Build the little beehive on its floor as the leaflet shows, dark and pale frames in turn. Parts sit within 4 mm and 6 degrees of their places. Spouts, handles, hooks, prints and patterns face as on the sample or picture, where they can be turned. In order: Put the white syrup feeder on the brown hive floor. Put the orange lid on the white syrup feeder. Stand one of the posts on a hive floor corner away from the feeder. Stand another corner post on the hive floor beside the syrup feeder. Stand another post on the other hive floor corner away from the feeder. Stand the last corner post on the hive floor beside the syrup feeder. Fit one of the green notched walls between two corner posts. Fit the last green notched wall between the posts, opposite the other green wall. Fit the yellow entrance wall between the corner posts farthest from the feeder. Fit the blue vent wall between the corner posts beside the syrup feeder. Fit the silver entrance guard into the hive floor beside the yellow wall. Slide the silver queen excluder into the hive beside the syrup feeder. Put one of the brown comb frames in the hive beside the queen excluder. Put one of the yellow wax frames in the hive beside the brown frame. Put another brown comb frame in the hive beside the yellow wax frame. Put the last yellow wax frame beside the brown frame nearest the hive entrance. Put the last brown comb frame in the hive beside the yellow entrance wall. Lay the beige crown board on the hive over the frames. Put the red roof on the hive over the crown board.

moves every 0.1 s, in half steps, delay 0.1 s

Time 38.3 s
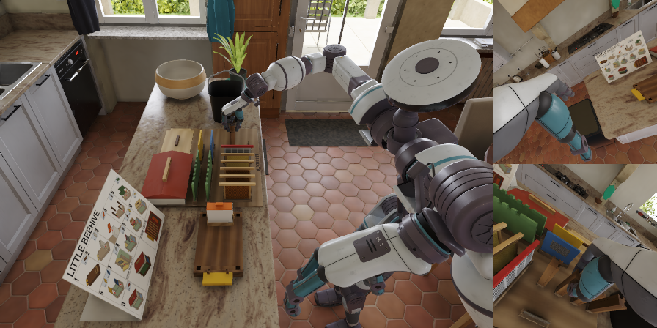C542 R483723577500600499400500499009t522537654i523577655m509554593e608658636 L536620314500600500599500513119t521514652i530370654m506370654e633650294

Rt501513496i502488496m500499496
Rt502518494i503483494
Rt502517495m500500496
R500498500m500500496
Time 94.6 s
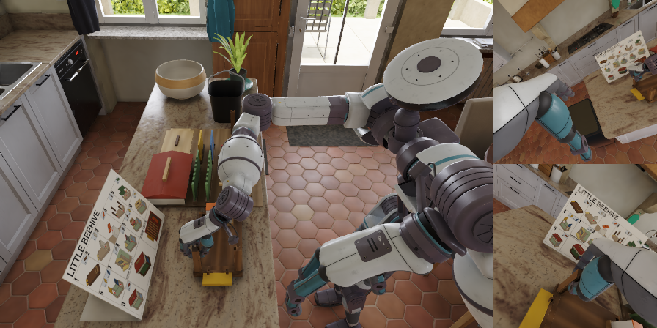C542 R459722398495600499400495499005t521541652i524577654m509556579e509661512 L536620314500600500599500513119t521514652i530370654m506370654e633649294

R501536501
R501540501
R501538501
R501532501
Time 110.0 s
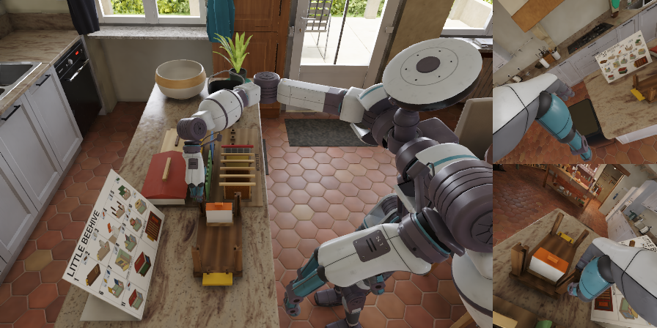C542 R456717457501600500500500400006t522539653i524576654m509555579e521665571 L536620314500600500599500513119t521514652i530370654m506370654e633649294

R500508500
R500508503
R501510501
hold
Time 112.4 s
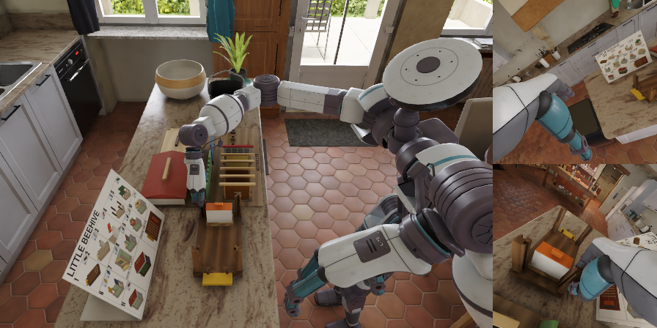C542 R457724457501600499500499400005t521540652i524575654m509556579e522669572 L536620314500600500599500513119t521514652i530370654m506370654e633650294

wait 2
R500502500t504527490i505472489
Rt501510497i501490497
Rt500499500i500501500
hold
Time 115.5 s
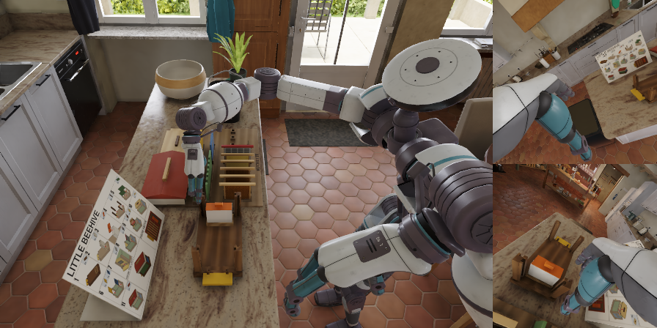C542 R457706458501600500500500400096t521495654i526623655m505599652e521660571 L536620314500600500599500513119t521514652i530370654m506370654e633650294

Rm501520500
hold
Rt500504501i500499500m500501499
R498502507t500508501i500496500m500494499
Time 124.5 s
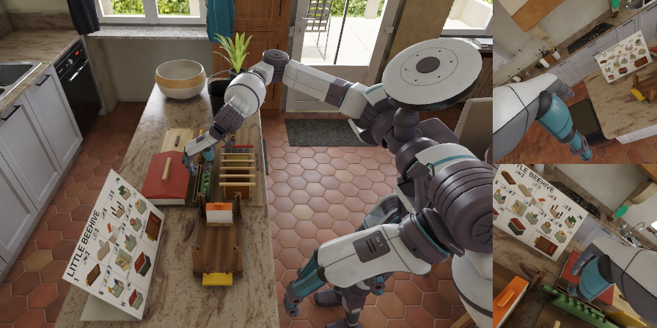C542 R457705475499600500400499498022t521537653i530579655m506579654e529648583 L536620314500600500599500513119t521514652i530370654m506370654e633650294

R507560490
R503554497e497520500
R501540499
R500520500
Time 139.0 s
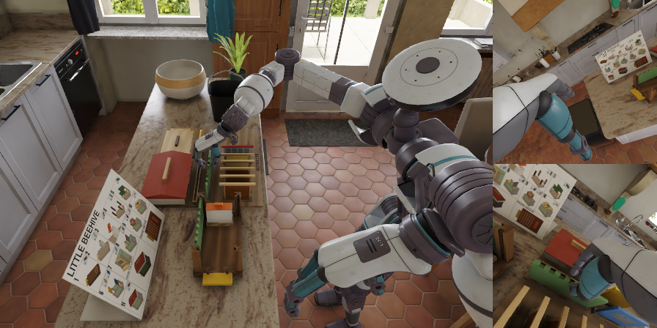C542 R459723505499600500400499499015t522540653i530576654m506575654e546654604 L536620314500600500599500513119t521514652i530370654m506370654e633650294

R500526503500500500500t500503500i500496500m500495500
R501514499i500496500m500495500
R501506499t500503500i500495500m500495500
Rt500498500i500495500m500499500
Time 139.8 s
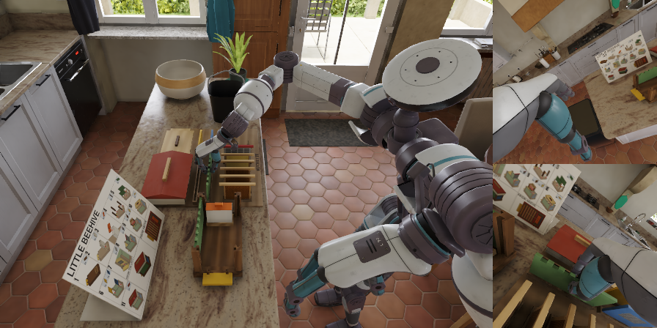C542 R459728505499600500400499499006t522541653i530568655m506569655e545656604 L536620314500600500599500513119t521514652i530370654m506370654e633650294

R500490500t501514496i500492497m500495498e501488501
R500480500t501514496i499490497m500494498
R500466500m500493497
R500458500
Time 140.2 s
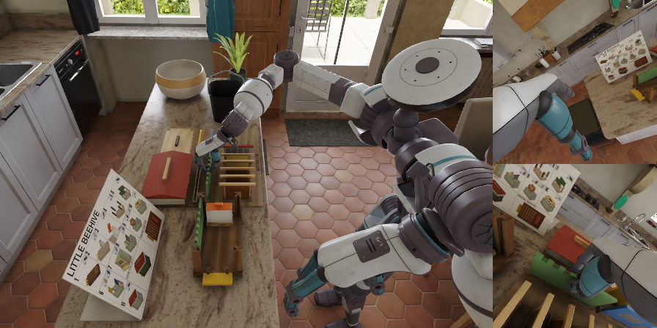C542 R459726505499600500400499499003t522544653i530567654m506568655e546655604 L536620314500600500599500513119t521514652i530370654m506370654e633650294

R500444497m501494497
R503434492
R506426483e497468494
R511424476e493462487
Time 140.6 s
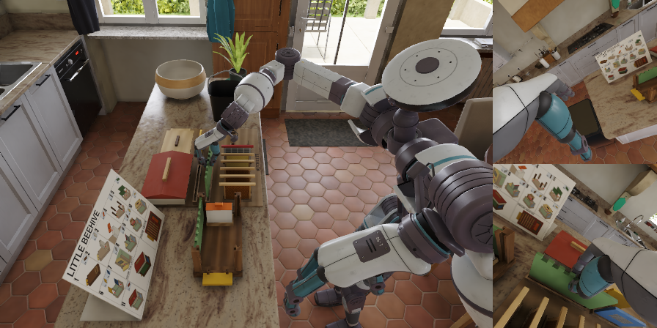C542 R459716505499600500400499499003t521544653i529567655m506567655e546652604 L536620314500600500599500513119t521514652i530370654m506370654e633650294

R514430468e488464481
R517436460
R522446447
R524448440503500500500
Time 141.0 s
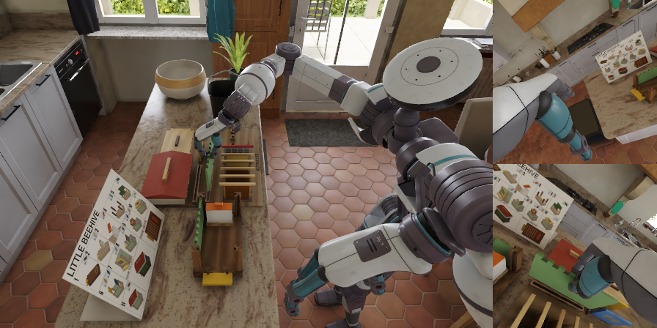C542 R462701498499600500400499499003t521544653i529567655m506567655e544645601 L536620314500600500599500513119t521514652i530370654m506370654e633649294

R530454429e465464453
R533458421501500501500e464464449
R537466414e461468443
R539472410501500501500e459470437
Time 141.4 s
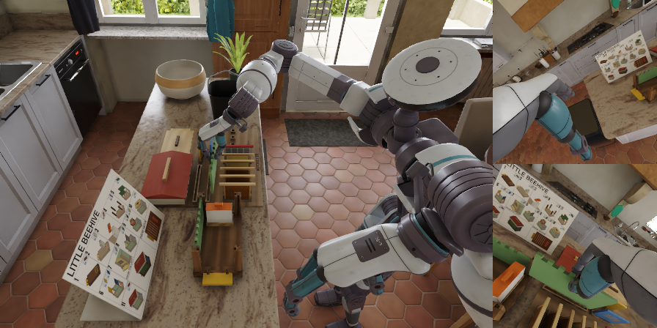C542 R468692485499600501400499499003t521544653i529567655m506567655e538638593 L536620314500600500599500513119t521514652i530370654m506370654e633650294

R541478405e456470429
R542478401e455470419
R544480397e457470415
R544482397501500501500e458470408
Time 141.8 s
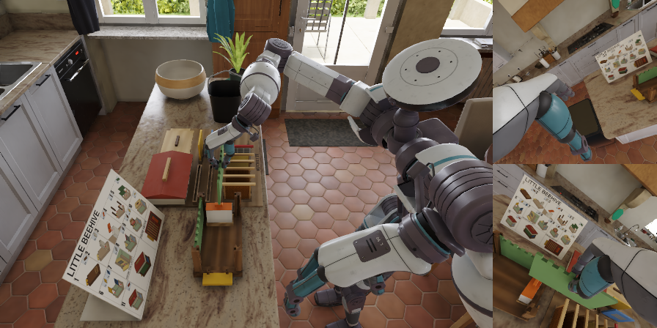C542 R476687466498600501400498499003t521544653i529567655m506567655e529632579 L536620314500600500599500513119t521514652i530370654m506370654e633650294

R544482397e463470407
R544486397e466474401
R542494401e470478403
R538504411
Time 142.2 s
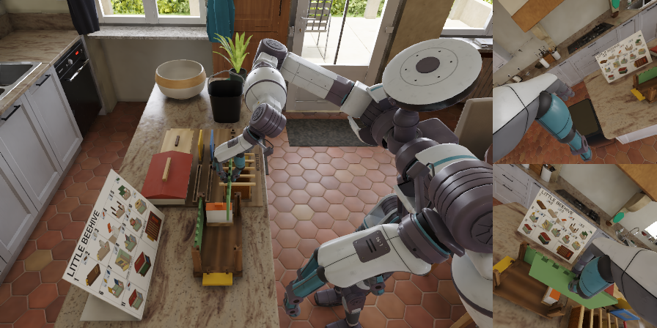C542 R487683442497600502400497499003t521544653i529567655m506567655e520625554 L536620314500600500599500513119t521514652i530370654m506370654e633649294

R531514428500500500500
R522520447
R514524471
R506524489
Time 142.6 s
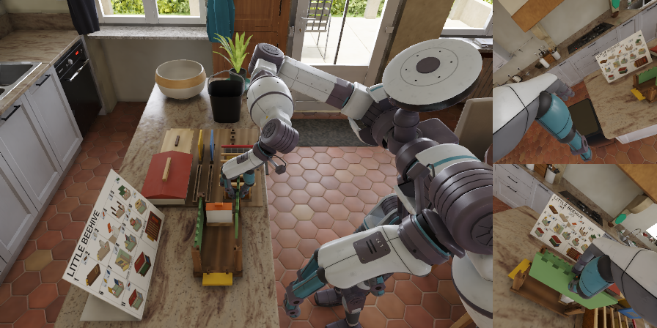C542 R493686428497600503400497499003t521544653i529567655m506567655e517626542 L536620314500600500599500513119t521514652i530370654m506370654e633650294

R501514499
hold
hold
hold
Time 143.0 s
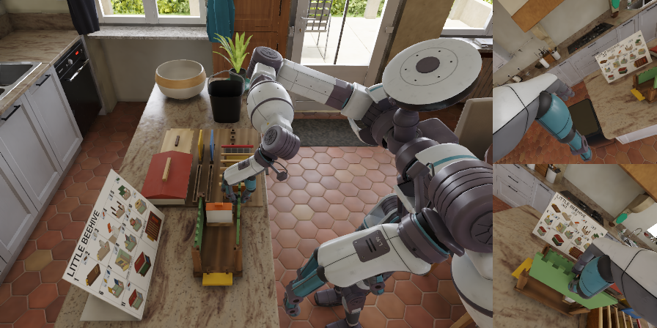C542 R493689428497600502400497499003t521544653i529567655m506567655e516627542 L536620314500600500599500513119t521514652i530370654m506370654e633650294

R497500500499498499500
R494498500499494496500
R496500501
R499502501
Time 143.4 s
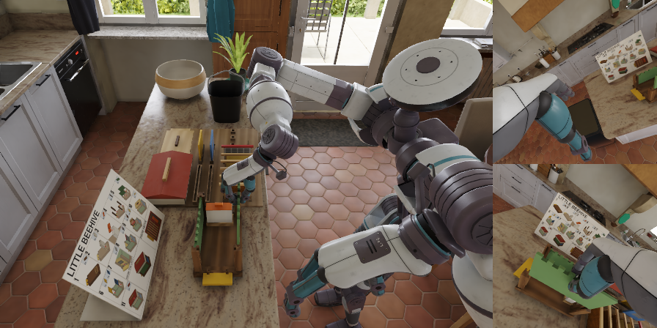C542 R492689427499600502400499497003t521544653i529567655m506567655e516628543 L536620314500600500599500513119t521514652i530370654m506370654e633650294

R500506500
R500506500
R500508500
R500510500e500498500
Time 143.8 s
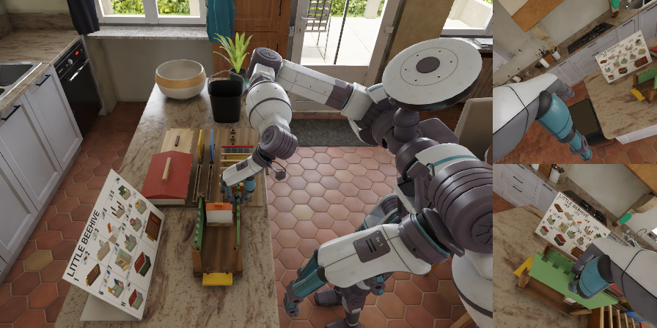C542 R492690427499600502400499497003t521544653i529567655m506567655e516629543 L536620314500600500599500513119t521514652i530370654m506370654e633650294

R500510497i500492496
R500506494
R500506497499500501500
R500508500497500500500
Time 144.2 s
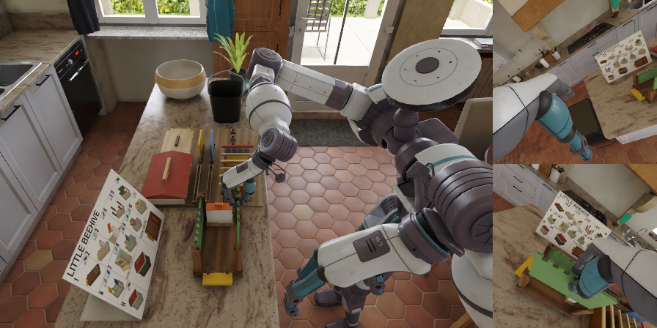C542 R492691427499600502400499497003t522544653i530567654m506567655e516629542 L536620314500600500599500513119t521514652i530370654m506370654e633650294

R500510506497500500500
R500508508496500501500
hold
hold
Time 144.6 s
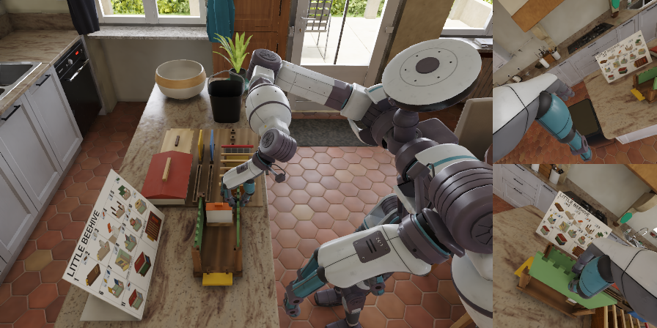C542 R492693428498600499400498497003t522544653i530567654m506567655e516630544 L536620314500600500599500513119t521514652i530370654m506370654e633650294

hold
hold
R501508499
R500520500
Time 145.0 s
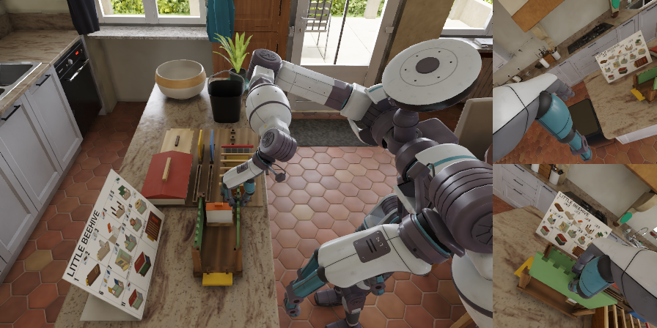C542 R492693428498600499400498497003t522544653i530567654m506567655e516631545 L536620314500600500599500513119t521514652i530370654m506370654e633650294

R500540500
R499556499e493526495
R499566499501498499500e492530494
R500566500e493530495
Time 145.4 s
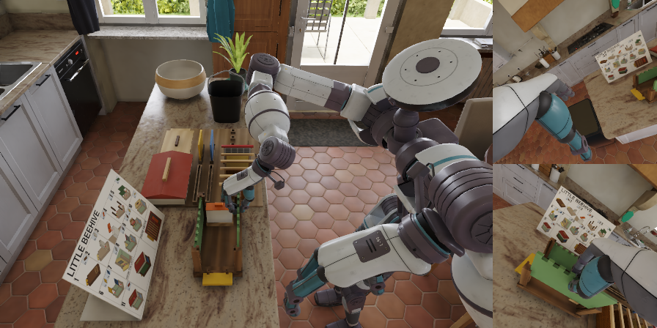C542 R492702428498600499400498497003t522544653i530567654m506567655e515635544 L536620314500600500599500513119t521514652i530370654m506370654e633650294

R500572500e492538494
R500566500e493534493
R500558500t501515495i500492498
R500544500501500501500
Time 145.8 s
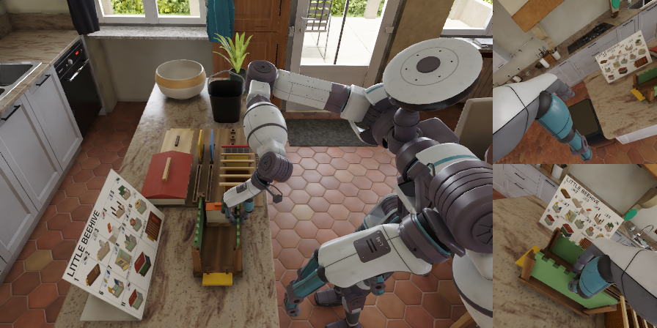C542 R492716427499600500400499496003t522544653i530567654m506567655e513641543 L536620314500600500599500513119t521514652i530370654m506370654e633649294

R500528500
R500518500
R500510500
hold
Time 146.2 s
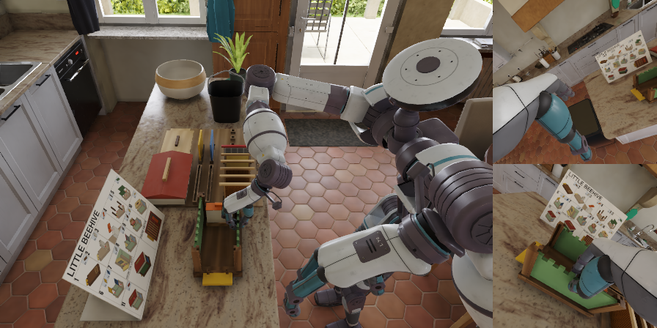C542 R492722427498600500400498496003t522544653i530568655m506567655e512646542 L536620314500600500599500513119t521514652i530370654m506370654e633649294

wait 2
R500502500t501511497i500494498m500495498
R500500500t500504499i500498499m500498499
Rt500499500i500501500m500501500
hold
Rt500499500i500501500m500501500
Ri500501500m500501500
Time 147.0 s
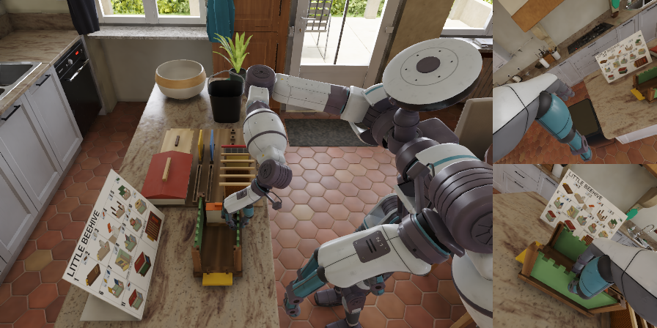C542 R492722427498600500400498496007t521542653i530569655m506569655e512646542 L536620314500600500599500513119t521514652i530370654m506370654e633650294

R500496500t500497500i500503500m500503500
R500492500t500493500i500508500m500508500
R500478500t500491500i500510500m500511500
R500466500t500495500
R498454504t500499500e507470507
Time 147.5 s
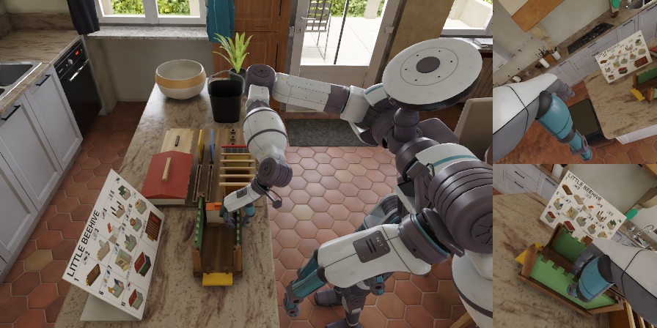C542 R492719427498600500400498496023t521535653i530578655m506578655e512645542 L536620314500600500599500513119t521514652i530370654m506370654e633650294

R495452513t500502500e509466516
R487460536e514474539
R478474561t500501500e519488564
R468482586e528496589
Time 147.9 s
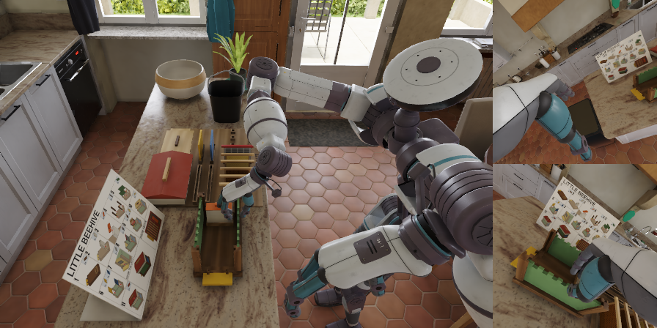C542 R490711432498600501400498496024t521536653i530580655m506581655e514639546 L536620314500600500599500513119t521514652i530370654m506370654e633650294

R460486605500500497500t500502500i500497500m500497500e537500602
R460492613t500504499i499496499m500498499e544506609
R460496616t500502500i500498500m500498500e548512605
R460500613m500499500e551512600
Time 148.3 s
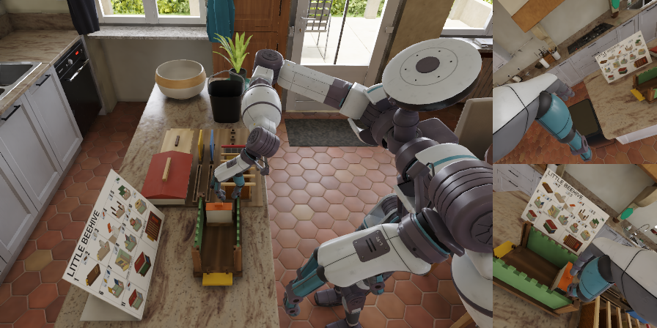C542 R483708453499600500400499496019t521538653i530577655m506579655e521639566 L536620314500600500599500513119t521514652i530370654m506370654e633650294

R459498612500502500500m500499500e556510596
R459500612e556514587
R459500612e559514584
R459502612e560514580
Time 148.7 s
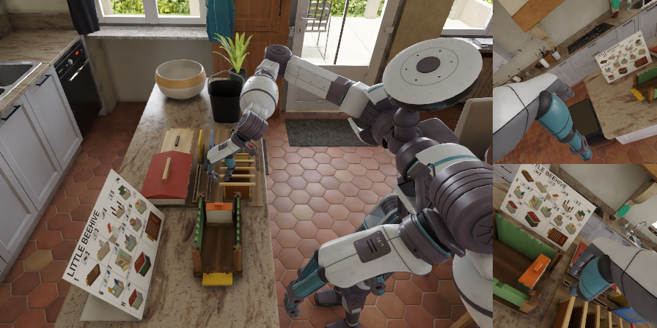C542 R474708476499600500400499496019t521538653i530578655m506578655e532642586 L536620314500600500599500513119t521514652i530370654m506370654e633649294

R459498612500502500500e562514576
R460498613e560512565
R460500613e560514562
R457500613e559518558
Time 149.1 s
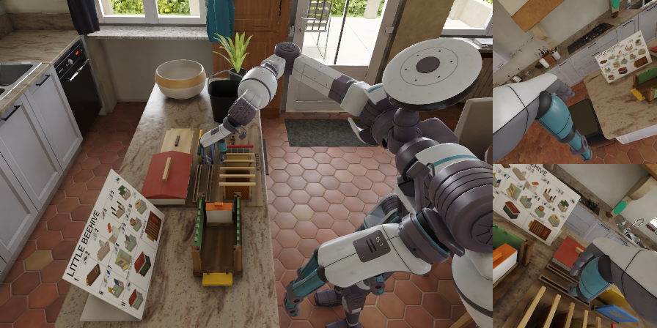C542 R466708499500600500400500497019t521538653i530578655m506578655e544645601 L536620314500600500599500513119t521514652i530370654m506370654e633650294

R459500612500502500500e556518552
R457496613e553510543
R459500612e549510539
R459502612e545512534
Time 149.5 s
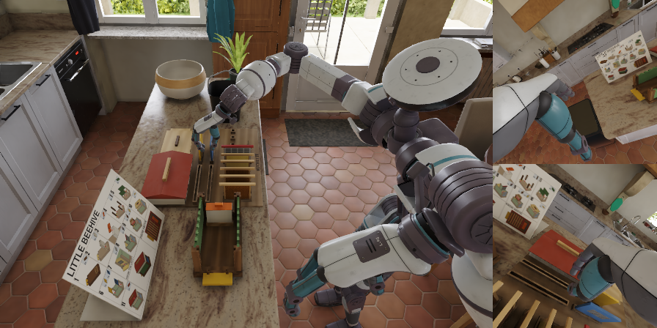C542 R457707522500600500400500498019t521538653i530578655m506578655e555648612 L536620314500600500599500513119t521514652i530370654m506370654e633650294

R462510612e537518528
R457506610500502500500e537512526
R462518606e528510518
R467528591
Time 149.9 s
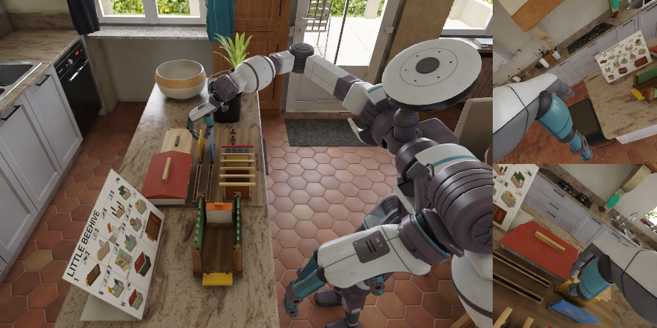C542 R448709545501600500400501498019t521538653i530578655m506578655e564650618 L536620314500600500599500513119t521514652i530370654m506370654e633650294

R477540570
R486538538
R494528514
R500518503
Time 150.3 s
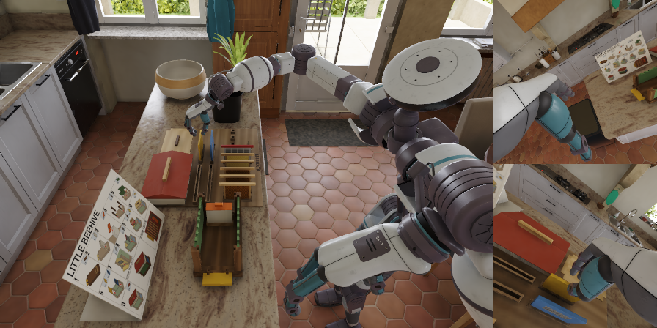C542 R444716557500600500400500498019t521538653i530578655m506578655e567653620 L536620314500600500599500513119t521514652i530370654m506370654e633650294

hold
hold
hold
R500510500
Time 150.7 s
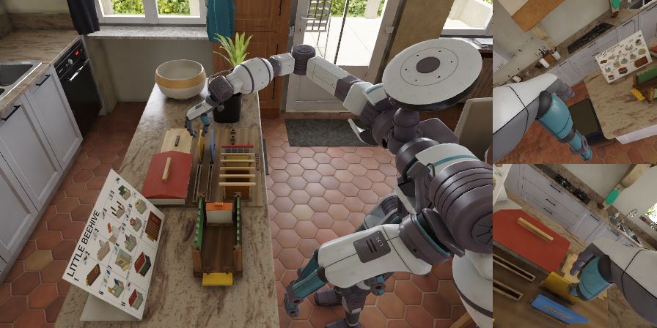C542 R444718557500600500400500499019t521538653i530578655m506578655e567654620 L536620314500600500599500513119t521514652i530370654m506370654e633650294

R501522501t500502500i500497500m500498500
R501536501t500505500i500493500m500495500
R501542501499500501500t500505500m500495500
R501540501t500505500i500493500m500495500
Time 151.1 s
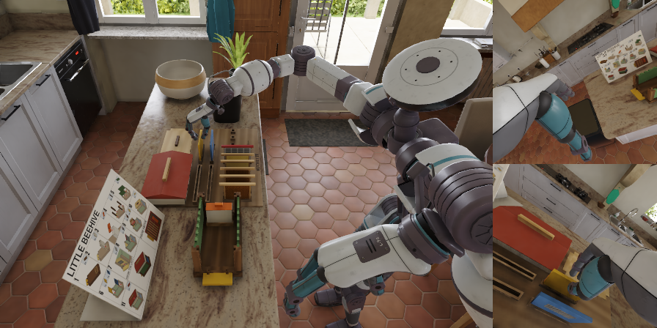C542 R444724557500600500400500499011t522542653i530572655m506574655e567656620 L536620314500600500599500513119t521514652i530370654m506370654e633650294

R500528500t500505500i500493500m500495500
R500514500t500505500i500493499m500495500
R500508500t500500499i499498499m500494500
Rt500505498i499495498m500499499
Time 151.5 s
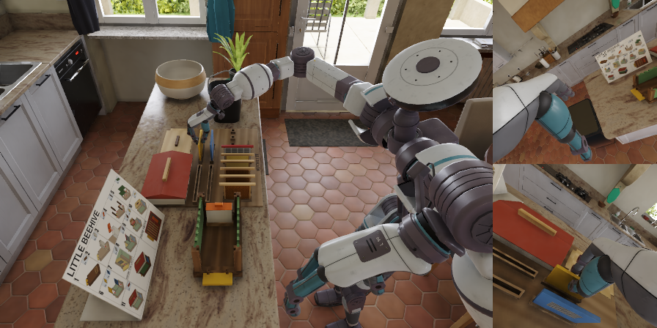C542 R444727557500600500400500499005t521543654i530568656m506569655e567657620 L536620314500600500599500513119t521514652i530370654m506370654e633650294

Rt501511496i499492497m500499498
Rt501517496i500489497m500498498
Rt502517495i500488496m500496498
R500498500
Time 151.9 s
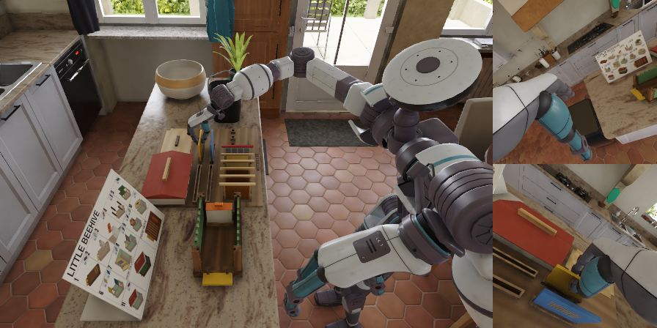C542 R444728557500600500400500499003t521545654i530568656m506569654e567657620 L536620314500600500599500513119t521514652i530370654m506370654e633650294

R500492500
R500480500
R500466500e504484502
R501456499
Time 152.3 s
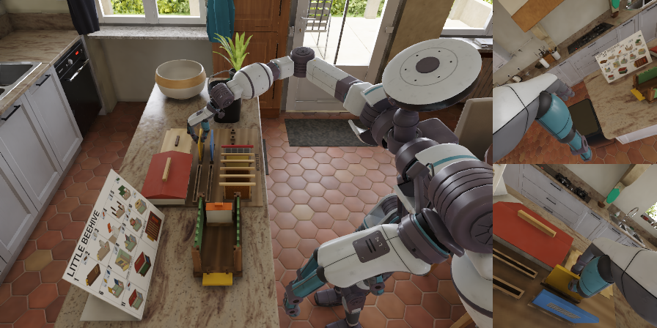C542 R444725557499600500400499499003t522545653i531567656m505569654e567657620 L536620314500600500599500513119t521514652i530370654m506370654e633650294

R503444489
R505438476
R507434458500494500500
R511436438501488499500
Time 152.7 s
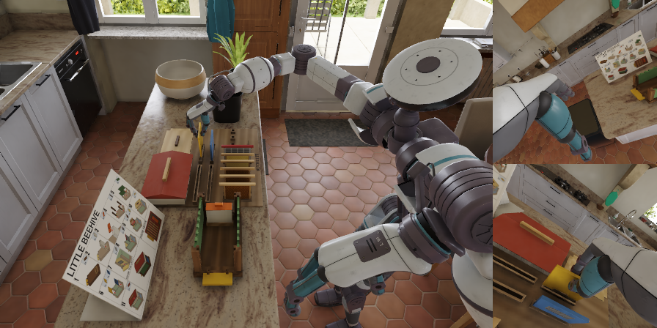C542 R445714554499600500400499498003t521545653i531567656m505569654e567653620 L536620314500600500599500513119t521514652i530370654m506370654e633650294

R516444417501480499500e477474483
R519450403500472500500e474474481
R521460393500468500500e468482478
R521466390500466500500e466482475
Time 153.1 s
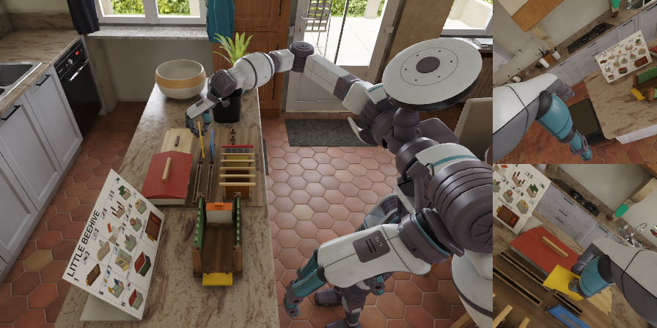C542 R449703537499600500402499483003t521545653i531567656m505569654e563649618 L536620314500600500599500513119t521514652i530370654m506370654e633650294

R523478389500466500500e464484473
R520474389499466501500e462486470
R523480389500466500500e457488466
R523480389500464500500e456484461
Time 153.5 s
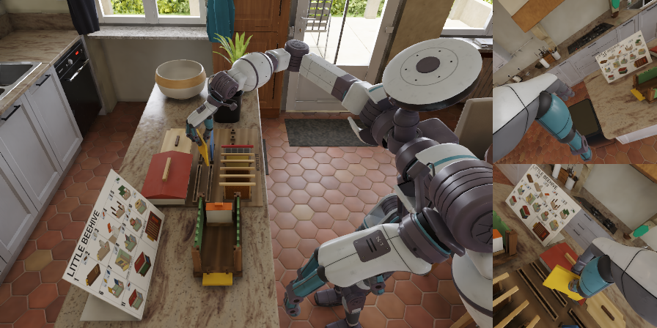C542 R453698515499600501408499460003t521545653i531567656m505569654e556646612 L536620314500600500599500513119t521514652i530370654m506370654e633650294

R521474388500464503500
R523480389500466500500
R524482388500466500500e450486448
R521478388499466501500e453484449
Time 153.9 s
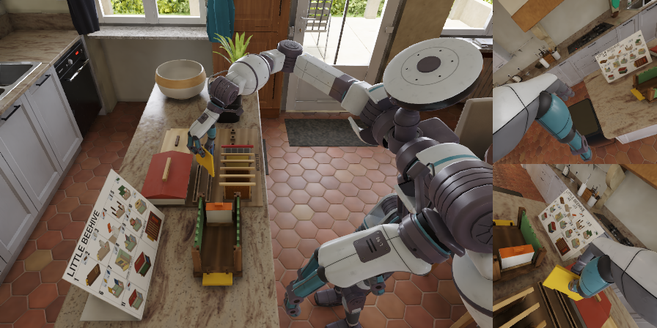C542 R458693492498600501421499438003t521545653i531567656m505569654e546643603 L536620314500600500599500513119t521514652i530370654m506370654e634649294

R523478389499466501500e453486446
R523482389500466500500e450492440
R521476390499466501500e452488436
R521476390499466501500e453492434
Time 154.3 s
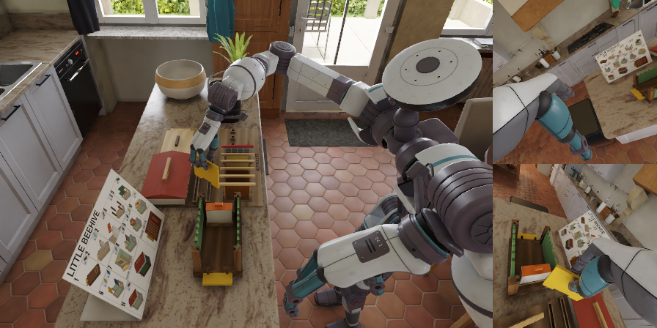C542 R463689469496600501439498421003t521545653i531567656m505569654e536640591 L536620314500600500599500513119t521514652i530370654m506370654e633650294

R523480389499464501500e451494426
R521478388499464501500e452494422
R521478388499466501500e454496417
R523480389499466501500e457500418
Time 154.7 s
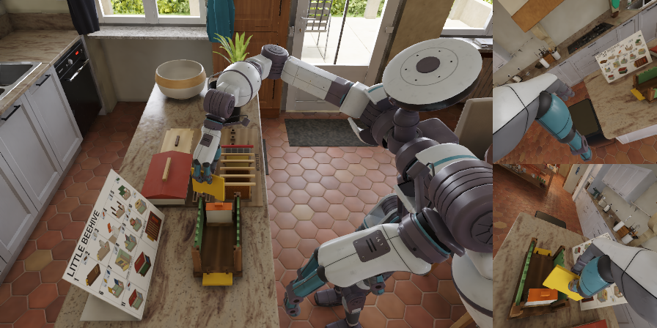C542 R467684446495600499460498408003t521545653i531567656m505569654e527638576 L536620314500600500599500513119t521514652i530370654m506370654e633650294

R524482391499466501500e458504413
R523480389499466501500e461504408
R521484388499468501500e464506402
R523492389499470501500e467508400
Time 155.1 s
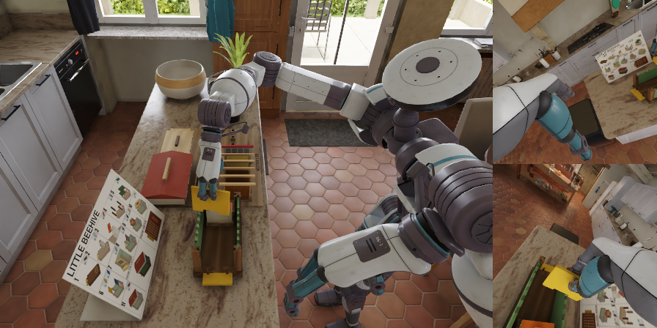C542 R472680423495600498484497401003t521545653i531567656m505569654e518638558 L536620314500600500599500513119t521514652i530370654m506370654e633650294

R521504396499476501500e473512408
R518510407499482501500e479510418
R514526430
R512536451499496501500
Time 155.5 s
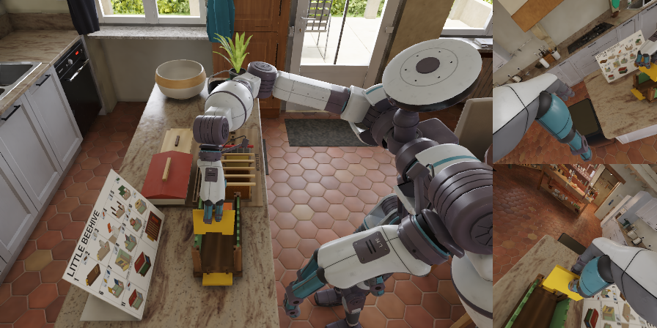C542 R477681403495600497499497400003t521545653i531567656m505569654e512640538 L536620314500600500599500513119t521514652i530370654m506370654e633650294

R507538475
R503530492
R500514500
R500506500
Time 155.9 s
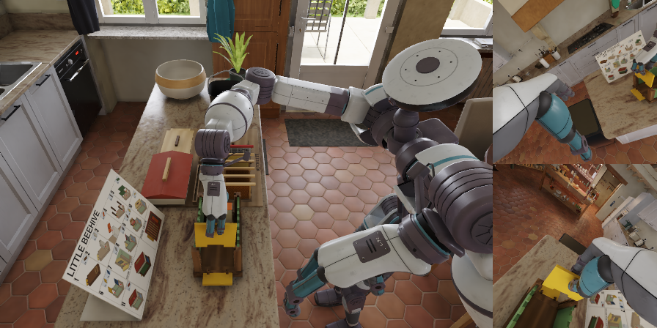C542 R478688398495600497500497400003t521545653i531567656m505569654e511643533 L536620314500600500599500513119t521514652i530370654m506370654e633650294

hold
hold
hold
R497500500499504499500
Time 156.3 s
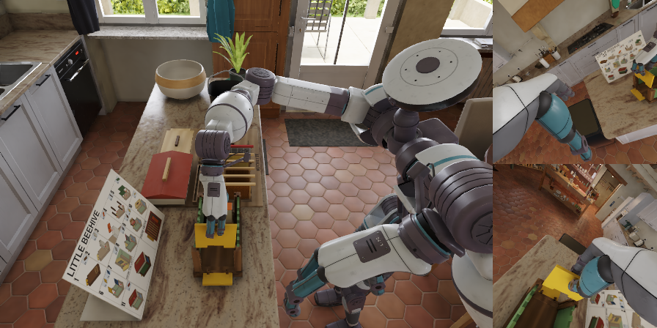C542 R478688398494600496500496400003t521545653i531567656m505569654e511644533 L536620314500600500599500513119t521514652i530370654m506370654e633650294

R497500500500506497500
R497502500500506497500
R499504499500502500500
R500506500
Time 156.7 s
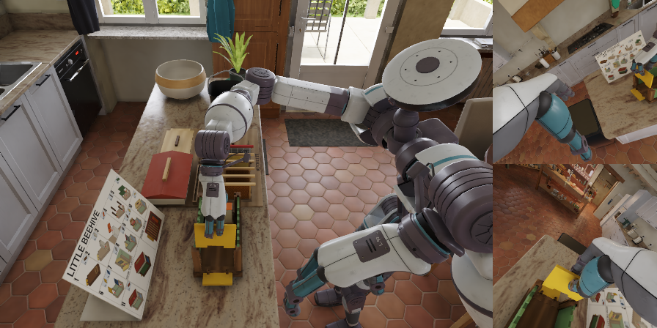C542 R477689398496600496497496400003t521545653i531567656m505569654e511643533 L536620314500600500599500513119t521514652i530370654m506370654e633650294

R501506499
R500508500
R500512500e500498500
R504510502
